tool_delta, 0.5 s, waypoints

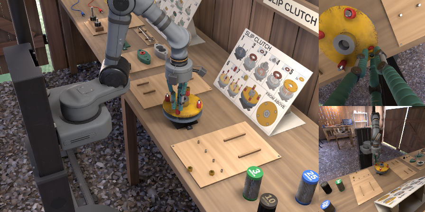R 67 912 1204, 1 100 1, 64 0 -77, 16. Base. Camera 1027, 0 60 80, 100 1 0

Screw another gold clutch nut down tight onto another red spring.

R500502498499500508510
